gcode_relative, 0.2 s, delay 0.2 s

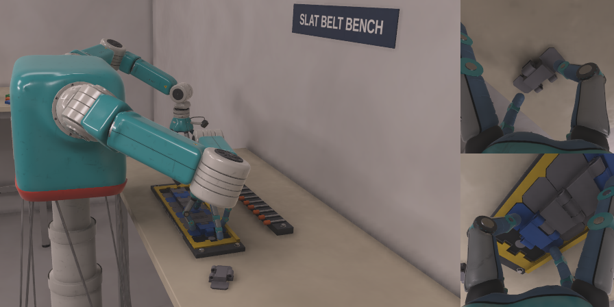R 316 -219 32, 1 1 -100, 100 2 1, 61, tips 0 -38 122, 95 0 110, 0 37 123, -93 0 111. L 422 424 38, 0 0 -100, 22 -98 0, 62, tips 0 38 123, 96 0 108, 0 -37 123, -97 0 108. Base. Camera -66 -1377 586, 34 90 -29, 94 -35 3

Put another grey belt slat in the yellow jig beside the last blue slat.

T1 G91 G1 X2.6 Y-10.7 Z14.0 A0.0 B0.1 C2.5 S61.8
